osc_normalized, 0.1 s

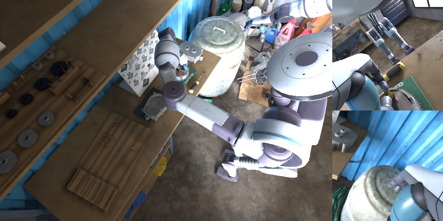R 299 -654 151, -1 0 -100, 94 -35 0, 119, tips 21 -14 152, 30 130 154, 6 130 155. L 656 -213 96, -1 -2 -100, 98 -18 -1, 4, tips 24 -41 133, 26 -75 136, 9 -56 78. Base. Camera 324 556 1185, 23 -37 -90, -89 -44 -5

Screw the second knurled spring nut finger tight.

[0.000, 0.000, 0.000, 0.000, 0.000, 0.000, -1.00, 0.000, 0.000, 0.000, 0.000, 0.000, 0.000, 0.000, 0.000, 0.000, -0.002, -0.003, 0.001, 0.000, 0.001, -0.058, 0.99, 0.000, 0.000, 0.000, 0.000, 0.000, 0.000, 0.000, 0.000, 0.000, 0.000, 0.000, 0.000]
